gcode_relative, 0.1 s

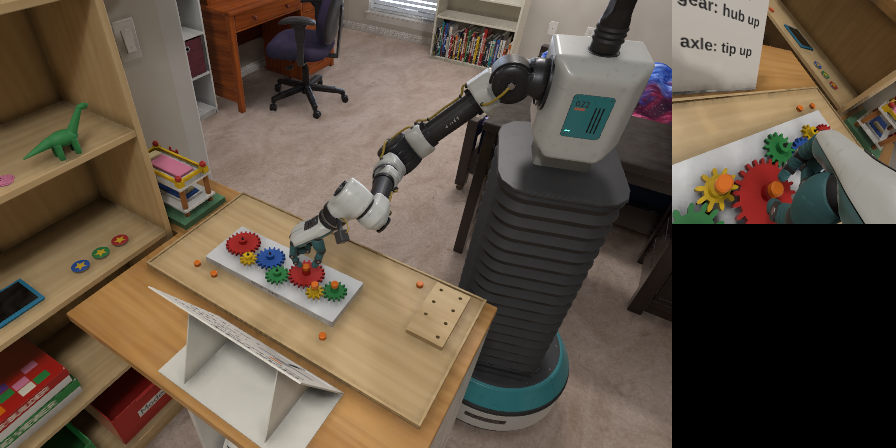R 418 -583 76, 0 0 -100, 24 -97 0, 12, tips 15 29 124, 15 65 125, 7 45 63, -10 43 56, -22 42 51. Base. Camera 1167 -302 886, -73 -20 -65, -27 96 1

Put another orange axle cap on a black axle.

G91 G1 X0.9 Y15.6 Z3.4 A0.0 B0.0 C2.2 S19.1
M100 (middle) 0.0 2.0 2.3
M100 (ring) 0.0 2.8 1.3
